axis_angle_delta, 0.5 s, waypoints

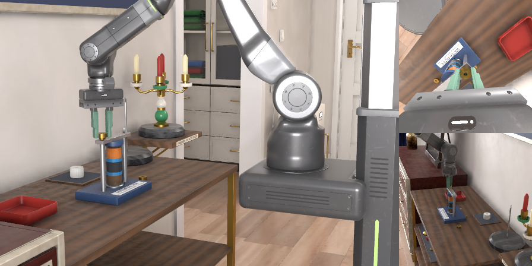R 591 92 188, 0 0 -100, 60 80 0, 25. Base. Camera -297 1435 476, 40 -90 -18, -91 -41 0

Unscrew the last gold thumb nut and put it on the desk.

position: 0.0 0.0 0.0; rotation: 0.00 0.00 1.00 40.3; gripper: 0.0
base: 0.0 0.0 0.0
